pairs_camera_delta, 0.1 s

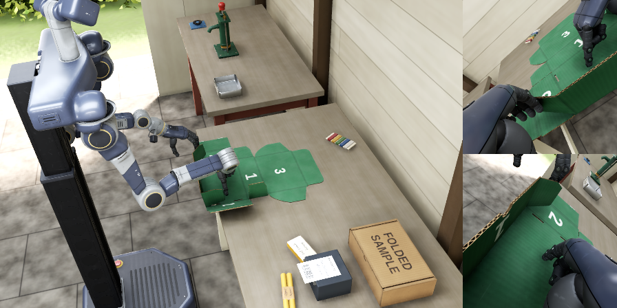R -30 114 1951, 9 77 63, -20 -60 77, 70, tips 16 -11 123, 15 103 124, 6 44 74, -10 40 66, -21 39 60. L -187 -14 2059, 26 73 63, -95 32 3, 66, tips 15 -6 125, 21 -87 126, 4 -88 125, -12 -88 122, -27 -88 110. Base. Camera 1314, -8 -78 -62

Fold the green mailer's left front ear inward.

R: position x=+0 y=+8 z=+2 rotation rx=-1.4 ry=+0.2 rz=+0.3 grip=-15 thumb thumb_x=+0 thumb_y=+3 thumb_z=+0 index index_x=+0 index_y=-12 index_z=+3 middle middle_x=+0 middle_y=+0 middle_z=+0 ring ring_x=+0 ring_y=+0 ring_z=+0 little little_x=+1 little_y=+0 little_z=+0 | L: position x=+16 y=+11 z=-15 rotation rx=+1.1 ry=+3.3 rz=-4.3 grip=+1 thumb thumb_x=+0 thumb_y=+0 thumb_z=+0 index index_x=+0 index_y=-1 index_z=+0 middle middle_x=+0 middle_y=+0 middle_z=-1 ring ring_x=+0 ring_y=+0 ring_z=+0 little little_x=-1 little_y=-3 little_z=-1 | base forward=+0 left=+0 turn_left=+0.0
